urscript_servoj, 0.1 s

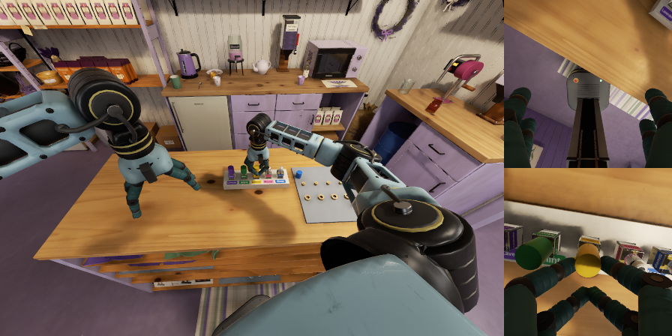R joints 51 51 -53 84 -113 92 -43, 511 -324 101, 0 0 -100, -37 -93 0, 19, tips 17 -18 130, 19 18 131, -19 6 130, -19 -4 130. L joints 104 18 -86 96 -76 97 -10, 409 8 313, 0 0 -100, 0 -100 0, 112, tips 19 66 131, 19 -66 131, -19 -66 131, -19 66 131. Torso joints 834. Head -33 47. Camera 112 -37 637, 57 -37 -73, -54 -84 0
servoj([0.8947, 0.8935, -0.9318, 1.4743, -1.9745, 1.6029, -0.7563]) # right
rq_move(211) # right
set_thumb([0.017, -0.018, 0.130]) # right
set_index([0.019, 0.018, 0.131]) # right
set_middle([-0.019, 0.006, 0.130]) # right
set_ring([-0.019, -0.004, 0.130]) # right
servoj([1.8116, 0.3106, -1.5020, 1.6780, -1.3268, 1.6904, -0.1812]) # left
rq_move(0) # left
set_thumb([0.019, 0.066, 0.131]) # left
set_index([0.019, -0.066, 0.131]) # left
set_middle([-0.019, -0.066, 0.131]) # left
set_ring([-0.019, 0.066, 0.131]) # left
set_torso([0.834])
set_head([-0.5748, 0.8213])

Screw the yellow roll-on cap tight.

servoj([0.8892, 0.8825, -0.9232, 1.4687, -1.9846, 1.6060, -0.6252]) # right
rq_move(245) # right
set_thumb([0.018, 0.002, 0.122]) # right
set_index([0.019, -0.013, 0.115]) # right
set_middle([-0.019, -0.021, 0.112]) # right
set_ring([-0.019, 0.023, 0.111]) # right
servoj([1.8113, 0.3084, -1.5026, 1.6737, -1.3271, 1.6907, -0.1832]) # left
